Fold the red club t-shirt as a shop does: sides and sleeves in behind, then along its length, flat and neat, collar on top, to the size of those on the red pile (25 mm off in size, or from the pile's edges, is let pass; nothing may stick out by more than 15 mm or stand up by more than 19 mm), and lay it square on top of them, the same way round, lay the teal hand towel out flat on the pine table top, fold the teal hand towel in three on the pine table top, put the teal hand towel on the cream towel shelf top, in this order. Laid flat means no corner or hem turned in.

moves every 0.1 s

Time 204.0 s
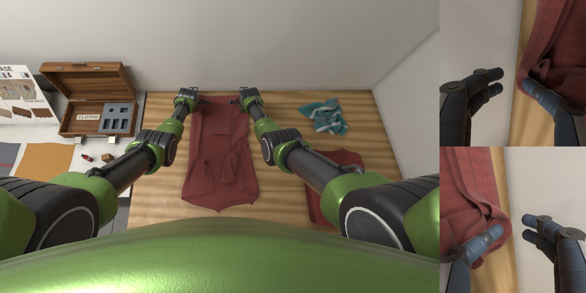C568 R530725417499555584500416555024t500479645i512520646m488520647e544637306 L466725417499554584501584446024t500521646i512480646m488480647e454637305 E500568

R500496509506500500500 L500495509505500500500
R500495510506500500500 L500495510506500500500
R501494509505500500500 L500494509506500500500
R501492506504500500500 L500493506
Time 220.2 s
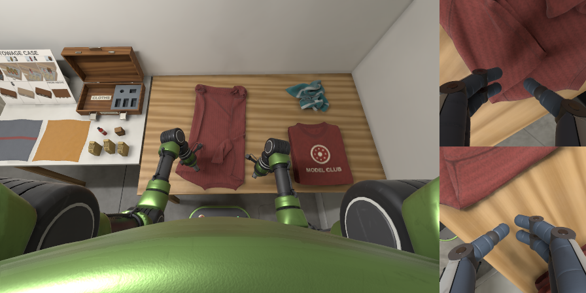C568 R545737319500598521549482585007t500487646i512511646m488511646e555656239 L466741326499600506568505427028t500523645i512478647m488478647e445656252 E500568

L523512508495495499500
L522515507495496499500
L516517505496497500500
L509517503
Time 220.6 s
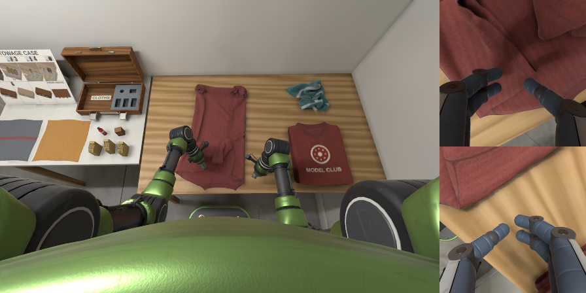C568 R545737319500598521549482585007t500487646i512511646m488511646e555656239 L473746328499600501571501430028t500523645i512478647m488478647e447656261 E500568

L503515501499499500500
L501512499
L500507499
hold
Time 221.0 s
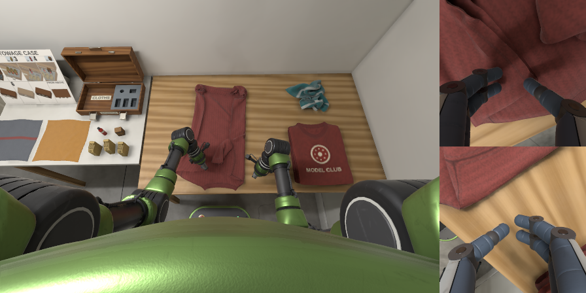C568 R545737319500598521549482585007t500487646i512511646m488511646e555656239 L473750328500600500572500430028t500523645i512478647m488478647e447655264 E500568

hold
hold
L500502499501500500500
L500504499501500501500
L501506498502500502500
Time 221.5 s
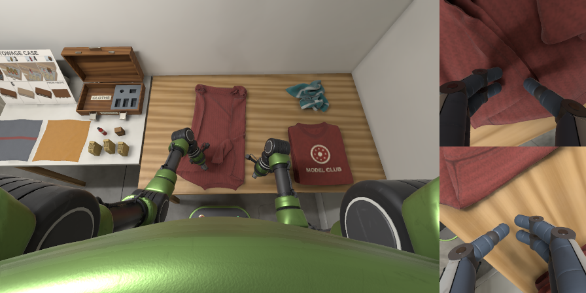C568 R545737319500598521549482585007t500487646i512511646m488511646e555656239 L473751328499600501572501430028t500523645i512478647m488478647e447655264 E500568

L501506498502500502500
hold
L500502499
hold
hold
